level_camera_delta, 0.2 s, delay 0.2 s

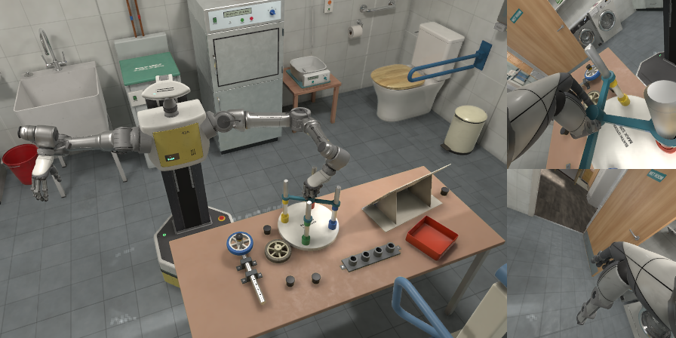R -901 1114 1175, -1 100 -5, -18 -6 -98, 104, tips 9 -10 133, 25 112 135, 7 113 135, -11 113 131. L 221 1270 1247, -5 100 -3, 89 6 45, 17, tips 15 -27 134, 16 -73 135, 7 -48 68, -11 -46 60. Base. Camera 2207, -2 66 75, 100 3 0

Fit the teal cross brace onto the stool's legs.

R500500500t500500500i500500500r500500500 L511499503500500500485t503462485i507539483m500500500r500501500
